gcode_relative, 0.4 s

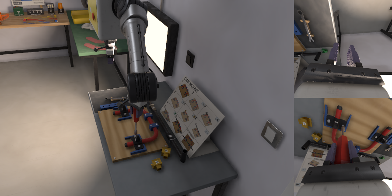R 53 -302 218, 0 -1 -100, -48 88 -1, 29. L 62 321 207, 0 0 -100, 26 96 0, 28. Base. Camera -266 -1189 993, 31 75 -58, 94 -35 6

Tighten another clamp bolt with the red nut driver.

T1 G91 G1 X-0.3 Y-0.2 Z-21.1 A0.2 B0.0 C0.6 S0.0
